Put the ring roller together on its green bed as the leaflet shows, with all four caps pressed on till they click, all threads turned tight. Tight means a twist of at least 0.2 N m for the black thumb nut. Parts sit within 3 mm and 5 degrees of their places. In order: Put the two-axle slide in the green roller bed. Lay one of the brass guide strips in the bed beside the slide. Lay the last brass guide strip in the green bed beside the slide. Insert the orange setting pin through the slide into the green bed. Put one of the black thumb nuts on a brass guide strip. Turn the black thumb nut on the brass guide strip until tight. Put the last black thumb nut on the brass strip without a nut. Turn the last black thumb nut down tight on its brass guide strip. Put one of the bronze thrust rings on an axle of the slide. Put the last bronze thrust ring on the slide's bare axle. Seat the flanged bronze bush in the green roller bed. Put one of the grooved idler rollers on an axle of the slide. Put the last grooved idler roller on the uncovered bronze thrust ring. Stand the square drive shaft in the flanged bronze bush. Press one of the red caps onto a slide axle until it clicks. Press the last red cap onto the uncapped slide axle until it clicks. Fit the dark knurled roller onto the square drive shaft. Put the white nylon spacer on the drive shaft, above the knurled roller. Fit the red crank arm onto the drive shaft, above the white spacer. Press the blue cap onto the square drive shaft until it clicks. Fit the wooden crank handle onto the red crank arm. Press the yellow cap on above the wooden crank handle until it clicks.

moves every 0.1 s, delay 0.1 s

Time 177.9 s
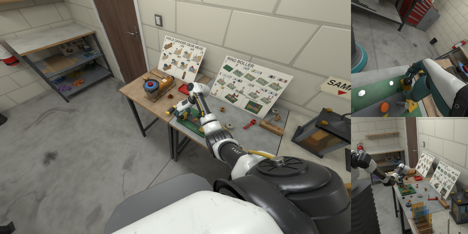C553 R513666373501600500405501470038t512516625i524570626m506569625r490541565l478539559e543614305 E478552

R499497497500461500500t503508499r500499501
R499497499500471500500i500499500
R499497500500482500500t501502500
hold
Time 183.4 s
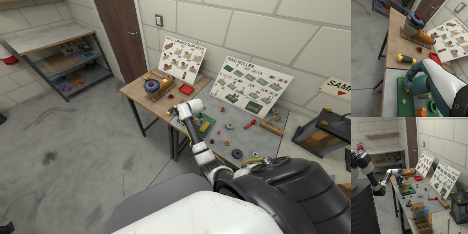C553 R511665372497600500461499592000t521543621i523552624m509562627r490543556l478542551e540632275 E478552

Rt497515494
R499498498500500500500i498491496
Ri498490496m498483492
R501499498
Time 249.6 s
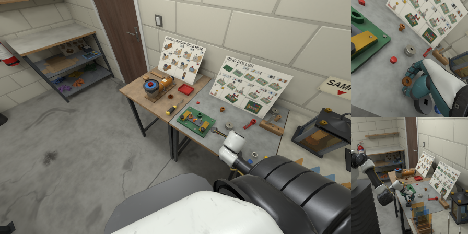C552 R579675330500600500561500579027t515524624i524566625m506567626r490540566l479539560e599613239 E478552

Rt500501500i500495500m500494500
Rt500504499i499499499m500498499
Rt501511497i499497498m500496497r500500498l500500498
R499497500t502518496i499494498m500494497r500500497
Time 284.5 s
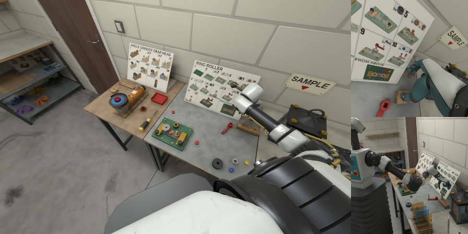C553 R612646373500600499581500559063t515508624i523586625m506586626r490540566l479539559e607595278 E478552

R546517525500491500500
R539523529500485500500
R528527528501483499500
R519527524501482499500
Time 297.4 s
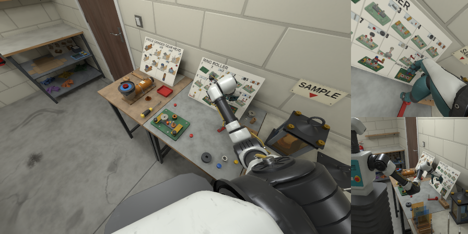C553 R585640382500600501583500556063t515508624i523586625m506586626r490540566l479539559e577616291 E478552

R563489474500520499500
R564496478499513500500
R564505490499505500500
R561514502500497500500
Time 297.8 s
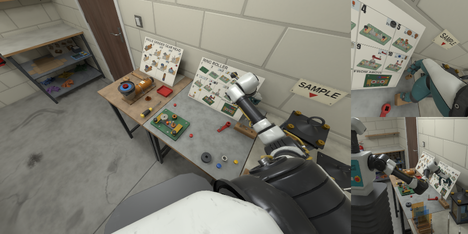C553 R611639374500600500592500539063t515508624i523586625m506586626r490540566l479539559e599601284 E478552

R556526513500488500500
R549535520500481500500
R535542522500476499500
R522546520501475499500
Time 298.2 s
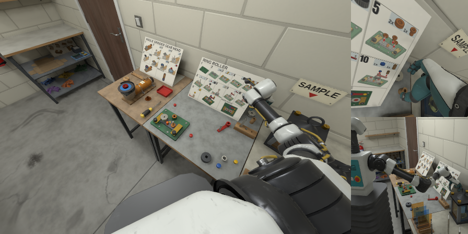C553 R631652381499600499582501558063t515508624i523586625m506586626r490540566l479539559e600599285 E478552

R513543516501476499500
R508534512501480499500
R503521508501486499500
R499510503501492499500
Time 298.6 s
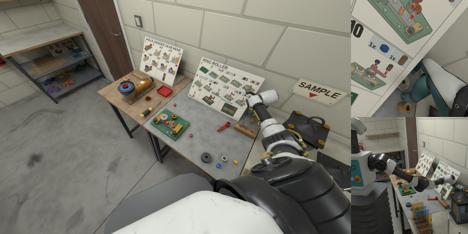C553 R636666386499600499563501578063t515508624i523586625m506586626r490540566l479539559e591603292 E478552

hold
hold
hold
hold
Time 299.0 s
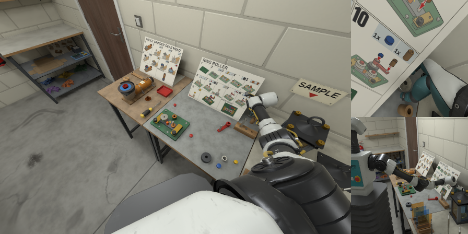C553 R636667387500600500561500579063t515508624i523586625m506586626r490540566l479539559e591603293 E478552

hold
R498498499
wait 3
R498506497t500505500i500495500m500495500
R499513496
R499515496i500495500m500495500
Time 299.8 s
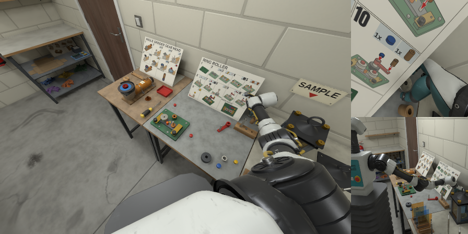C553 R635669387500600500561500579058t515510625i523583625m506583626r490540566l479539559e589604294 E478552

R498509498t500504500i500495500m500494500
R498504498t500504500i500495500m500494500
Rt500504500i500495500m500494500
Rt500504500i500495500m500499499
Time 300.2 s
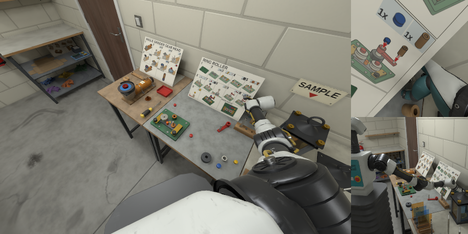C553 R636673386500600500561500579047t515515625i523577625m506577626r490540566l479539559e587605295 E478552

Rt500504500i501500500
Rt501507499i500497500m500495499r500500499
Rt501515497i499492499m500490498r500500497l500501498
Rt502522495i499488498m500486497l501500497
Rr500500497l501501497
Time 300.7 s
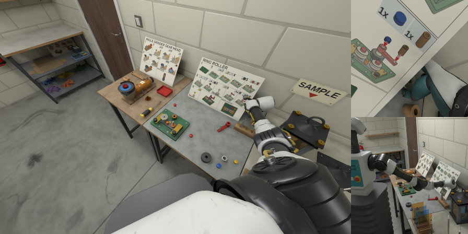C553 R635674386500600500561500579042t515518624i524575626m507575625r490540564l479539557e587605295 E478552

R499496498t501523495i499487497m499486496r500500497l501501497
R499493498r500500497
R499487498500501500500r500500497l500500498
R498478497500502500500
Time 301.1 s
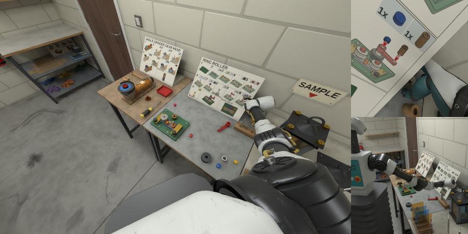C553 R635671386500600500562500579042t515518624i524574625m506575625r490540560l479540554e588605294 E478552

R495465493500509500500i498489498r500501497l500500498
R492453488500517500500
R485446481501524500500
R478445475500528500500r499501498l500501499
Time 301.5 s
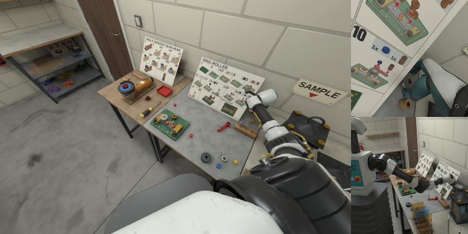C553 R632657382500600500576500565042t515518624i523574625m506575625r490541558l479540552e598601285 E478552

R467453472500526500500
R455464474500519500500
R445478480499507501500
R438488489499495501500
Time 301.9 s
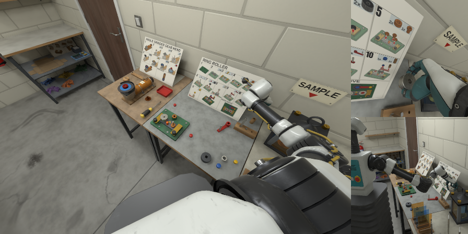C553 R616643373501600501590499544042t515518624i523574625m506575625r490542556l478541551e606595280 E478552

R436497497499482501500
R435503502499472500500
R441508503499466500500
R449511503500463500500
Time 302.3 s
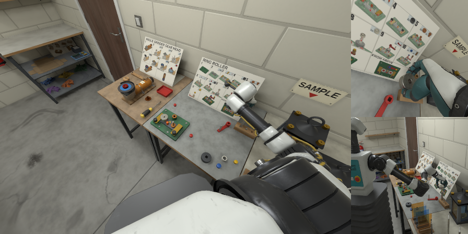C553 R592645372501600500571500571042t515518624i523574625m506575625r490542556l478541551e599607277 E478552

R461512502500462500500
R473511502500462501500
R483508501500466501500
R489505500500473501500
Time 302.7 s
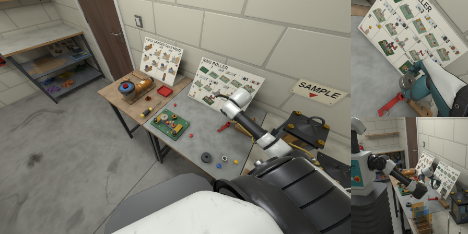C553 R580650373501600500528500596042t515518624i523574625m506575625r490542556l478541551e602605273 E478552

R492502500500483500500
hold
hold
R499497500501500501500
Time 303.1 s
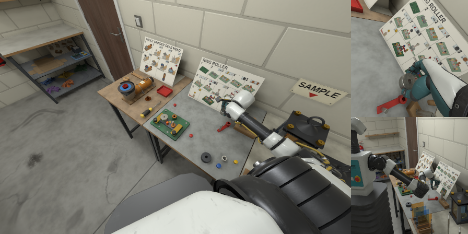C553 R578651373501600500513500599042t515518624i523574625m506575625r490542556l478541551e603603273 E478552

hold
Rt500524495m501487497r500501499l500501499
B500501499
B503507495
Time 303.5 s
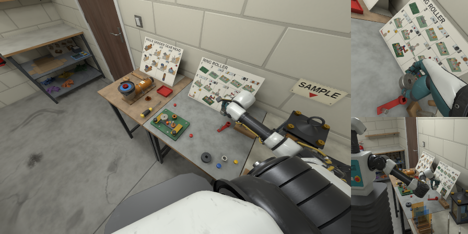C553 R578651373500600501513500599042t514518624i524574625m507575626r490542556l478542551e604602272 E478552

B508517487
B513528478
B518538470
B522547463
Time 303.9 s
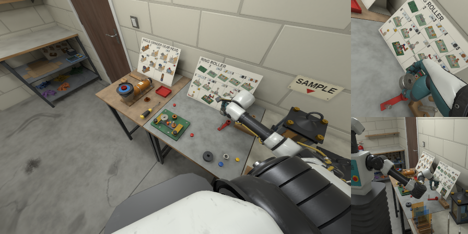C553 R577651373500600501513499599042t514518624i524574625m507575626r490543555l478542550e604603274 E478552

B526553458
B528557455
Rt503524495 B529558453
B528557454
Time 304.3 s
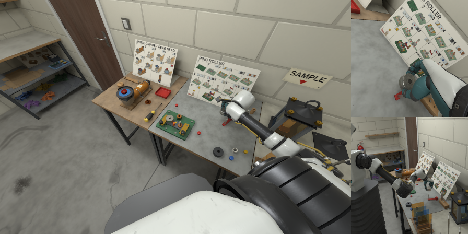C552 R578651373500600501513499599042t514517624i524574625m507575626r490543555l478542550e604603273 E478552

B527554456
B524549460
B520543466
B515533474
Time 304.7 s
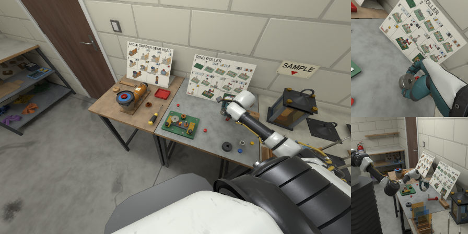C553 R579651373500600500513500599042t515517624i524574625m507575626r490543555l478542550e606602273 E478552

B511524481
B505512490
hold
R501497498500500500500
